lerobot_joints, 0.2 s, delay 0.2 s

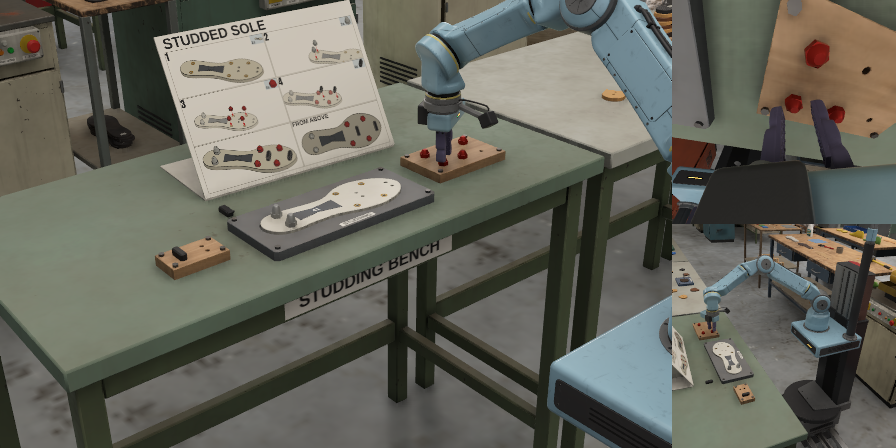R joints 21 54 27 72 -45 70 -39, 689 -75 923, 0 0 -100, 49 -87 0, 26. Torso joints 528. Base. Camera -480 1065 1608, 71 -54 -45, -62 -79 -3
{"j1.pos": 20.7, "j2.pos": 54.2, "j3.pos": 27.2, "j4.pos": 71.8, "j5.pos": -45.2, "j6.pos": 70.4, "j7.pos": -39.2, "grip.pos": 36, "t1.pos": 527.6, "forward.pos": 0.0, "left.pos": 0.0, "turn_left.pos": 0.0}

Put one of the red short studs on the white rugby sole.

{"j1.pos": 20.8, "j2.pos": 55.3, "j3.pos": 27.0, "j4.pos": 71.7, "j5.pos": -45.1, "j6.pos": 69.2, "j7.pos": -38.9, "grip.pos": 36, "t1.pos": 527.7, "forward.pos": 0.0, "left.pos": 0.1, "turn_left.pos": 0.0}
